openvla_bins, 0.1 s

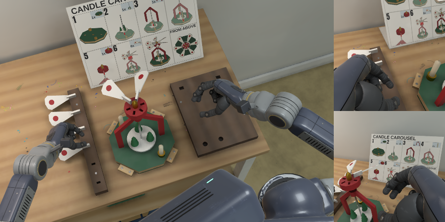R 92 -14 1165, -66 43 61, -32 -90 29, 29, tips 15 25 124, 24 69 125, 6 69 125, -10 40 66, -21 39 59. L -262 86 1331, 55 21 81, 30 86 -42, 8, tips 15 -31 125, 15 -63 126, 6 -43 74, -10 -40 66, -21 -39 60. Base. Camera 1307, -1 -44 -90

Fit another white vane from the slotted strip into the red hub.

128 128 128 128 128 128 79 128 128 128 128 128 128 128 128 128 128 128 128 128 128 128 128 131 136 128 128 128 21 128 128 128 128 128 128 128 128 128 128 128 128 128 128 128 128 128 128
